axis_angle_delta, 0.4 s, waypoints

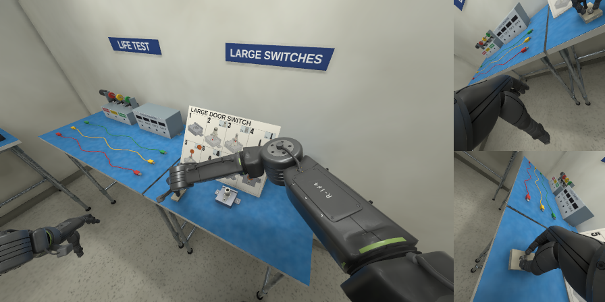R 543 120 26, 0 0 -100, 87 50 0, 5, tips 13 27 105, 13 53 105, 5 37 62, -8 34 55, -18 33 50. L 416 386 36, 0 0 -100, -100 0 0, 81, tips 13 10 103, 18 -89 104, 3 -90 105, -11 -90 102, -24 -88 86. Base. Head -10 40. Camera 151 -25 563, 75 -13 -65, -17 -99 -1

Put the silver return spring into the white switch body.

right position: 0.0 0.0 -0.3; rotation: 0.15 -0.04 -0.99 0.9; gripper: 0.0; thumb: 0.0 0.5 -0.1; index: 0.0 -0.4 -0.1; middle: 0.0 0.0 -0.1; ring: 0.0 0.0 -0.1; little: 0.0 0.0 0.0
left position: 0.0 0.0 0.0; rotation: -0.02 -0.99 0.17 0.2
base: 0.0 0.0 0.0
head: -0.1 0.0
